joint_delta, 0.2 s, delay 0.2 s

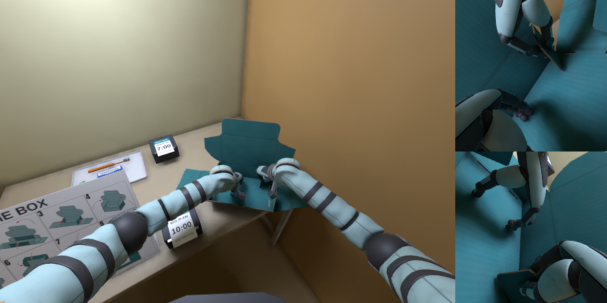R joints 35 32 -35 88 46 -67 17, 551 -173 848, 19 -23 -96, 78 62 1, 0, tips 11 35 104, 18 44 105, 2 45 105. L joints 52 8 -55 62 41 -61 50, 535 -55 815, 1 -1 -100, -88 48 -1, 62, tips 12 -2 104, 17 -76 105, 3 -77 105. Torso joints 306. Base. Head -2 40. Camera 104 -2 1440, 73 -3 -69, -3 -100 0

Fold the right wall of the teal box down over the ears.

R489478512475475520536500t507532481i498478488m502490496 L493496492480482531495498t502499501i500500500m502501501 T499 B500500500
